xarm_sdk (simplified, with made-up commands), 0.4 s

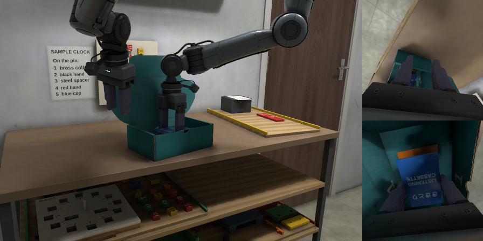R 299 59 64, 0 0 -100, -98 -20 0, 69. L 227 259 166, 23 -10 -97, 88 45 16, 40. Base. Camera -531 490 314, 85 -48 -23, -49 -87 1
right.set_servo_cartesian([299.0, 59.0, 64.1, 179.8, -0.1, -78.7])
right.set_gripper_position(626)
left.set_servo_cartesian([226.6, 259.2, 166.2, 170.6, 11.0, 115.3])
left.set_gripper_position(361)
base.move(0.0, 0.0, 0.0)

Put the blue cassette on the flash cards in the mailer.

right.set_servo_cartesian([298.6, 59.3, 39.9, 179.8, -0.1, -79.1])
right.set_gripper_position(744)
left.set_servo_cartesian([226.4, 259.3, 166.4, 170.6, 11.0, 115.3])
base.move(-0.1, -0.1, 0.0)
